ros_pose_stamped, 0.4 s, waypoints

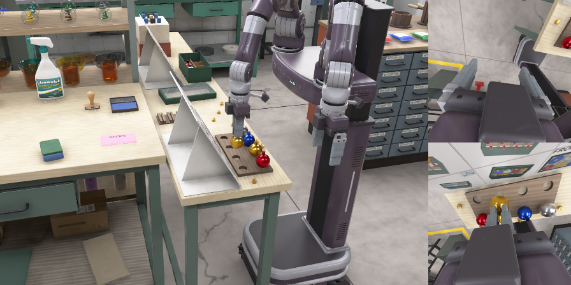R 373 141 114, 0 1 -100, 0 -100 -1, 11. L 239 500 225, 0 0 -100, 0 -100 0, 94. Base. Camera 834 1431 841, -24 -84 -49, -96 27 2
right_pose: {position: {x: 0.3731, y: 0.1408, z: 0.1137}, orientation: {x: -1.000, y: 0.002, z: -0.002, w: 0.003}}
right_gripper: {position: 0.0112}
left_pose: {position: {x: 0.2391, y: 0.4996, z: 0.2249}, orientation: {x: 1.000, y: 0.000, z: -0.001, w: 0.001}}
left_gripper: {position: 0.0940}
base: {forward: 0.0000, left: 0.0000, turn_left: 0.000}

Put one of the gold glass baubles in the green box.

right_pose: {position: {x: 0.3734, y: 0.1414, z: 0.1568}, orientation: {x: -1.000, y: 0.002, z: 0.000, w: 0.001}}
right_gripper: {position: 0.0096}
left_pose: {position: {x: 0.2392, y: 0.4996, z: 0.2250}, orientation: {x: 1.000, y: 0.000, z: -0.001, w: 0.000}}
base: {forward: 0.0000, left: -0.0002, turn_left: 0.000}
